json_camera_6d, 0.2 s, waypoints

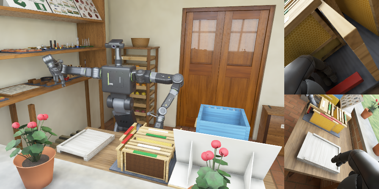R -671 -84 1656, -1 96 27, 79 18 -59, 96, tips 15 -12 123, 23 106 124, 6 106 125, -10 40 66, -21 39 60. L 101 347 1557, -1 95 30, 35 -28 89, 28, tips 15 -24 124, 23 -67 125, 6 -68 125, -10 -40 66, -22 -39 60. Base. Camera 785, 1 -96 -27
{"right": {"position": [-0.671, -0.084, 1.656], "rotation": [0.619, -0.210, 0.757, 0.785, 0.178, -0.593], "gripper": 0.096, "thumb": [0.015, -0.012, 0.123], "index": [0.023, 0.106, 0.124], "middle": [0.006, 0.106, 0.125], "ring": [-0.010, 0.040, 0.066], "little": [-0.021, 0.039, 0.060]}, "left": {"position": [0.101, 0.347, 1.557], "rotation": [-0.937, -0.110, 0.332, 0.350, -0.277, 0.895], "gripper": 0.028, "thumb": [0.015, -0.024, 0.124], "index": [0.023, -0.067, 0.125], "middle": [0.006, -0.068, 0.125], "ring": [-0.010, -0.040, 0.066], "little": [-0.022, -0.039, 0.060]}, "base": [0.000, 0.000, 0.000]}

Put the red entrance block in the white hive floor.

{"right": {"position": [-0.670, -0.084, 1.655], "rotation": [0.619, -0.210, 0.757, 0.785, 0.179, -0.593], "gripper": 0.096, "thumb": [0.015, -0.012, 0.123], "index": [0.023, 0.106, 0.124], "middle": [0.005, 0.106, 0.125], "ring": [-0.010, 0.040, 0.066], "little": [-0.021, 0.039, 0.060]}, "left": {"position": [0.101, 0.350, 1.560], "rotation": [-0.936, -0.111, 0.334, 0.352, -0.294, 0.889], "gripper": 0.034, "thumb": [0.015, -0.023, 0.124], "index": [0.024, -0.075, 0.127], "middle": [0.006, -0.072, 0.127], "ring": [-0.010, -0.040, 0.066], "little": [-0.021, -0.038, 0.060]}, "base": [0.000, 0.000, 0.000]}
